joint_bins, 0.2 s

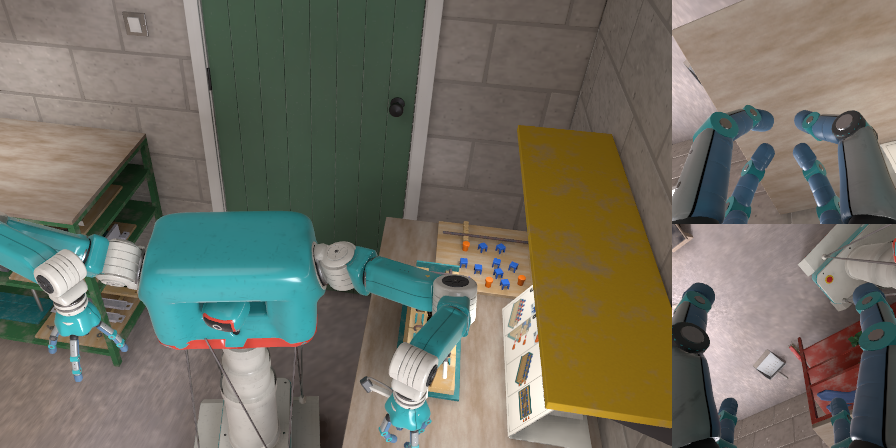R joints 152 84 -112 121 -46 91 147, 323 -268 289, 0 0 -100, 0 100 0, 126, tips 0 -73 123, 72 0 123, 0 72 123, -72 0 123. L joints 92 74 -62 86 -78 107 -132, 501 376 215, -1 0 -100, -97 -24 1, 28, tips 0 21 123, 20 0 123, 0 -21 123, -20 0 123. Torso joints 313. Base. Camera 1174 197 1287, -78 4 -62, 4 100 1

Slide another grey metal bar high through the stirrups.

128 128 128 128 128 128 128 255 128 128 128 128 128 128 128 128 128 128 128 128 128 128 128 128 128 128 128 57 128 128 128 128 128 128 128 128 128 128 128 128 128 128 128 129
